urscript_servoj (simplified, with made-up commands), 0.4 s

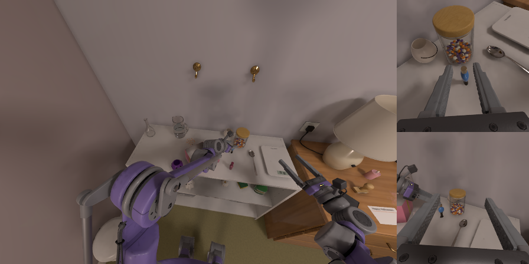R joints 46 4 134 94 74 88, 410 -322 246, 89 46 -7, 46 -89 -5, 80. L joints -19 23 124 28 33 142, 575 -105 100, 62 -51 -59, -63 -77 0, 35. Torso joints 266. Camera 38 14 743, 68 12 -72, 18 -98 0
right: servoj([0.8112, 0.0672, 2.3338, 1.6398, 1.2911, 1.5278])
right: rq_move(0)
left: servoj([-0.3272, 0.4065, 2.1699, 0.4833, 0.5844, 2.4705])
left: rq_move(142)
set_torso([0.266])

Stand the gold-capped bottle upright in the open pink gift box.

left: servoj([-0.3364, 0.4583, 2.1919, 0.4711, 0.5801, 2.4856])
